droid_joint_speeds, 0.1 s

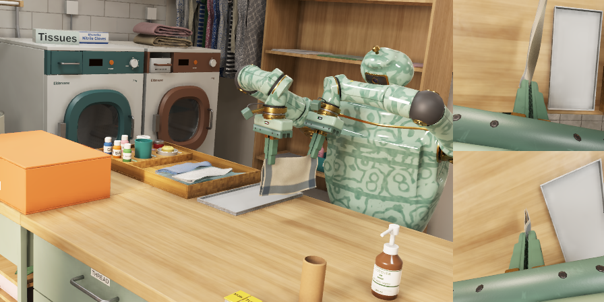R joints 136 32 -109 87 -99 110 -146, 547 -180 171, 0 0 -100, -34 -94 0, 3. L joints 128 -6 -82 101 130 -109 124, 379 -125 172, 33 -11 -94, -34 -94 -1, 3. Torso joints 224. Base. Camera 1938 529 545, -83 -51 -22, -54 84 8

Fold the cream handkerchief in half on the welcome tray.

[-0.01, 0.00, -0.01, -0.01, 0.00, 0.00, -0.02, 0.97, -0.01, -0.01, 0.00, -0.03, 0.00, 0.00, -0.01, 0.97, 0.000, -0.035, -0.135, 0.04]
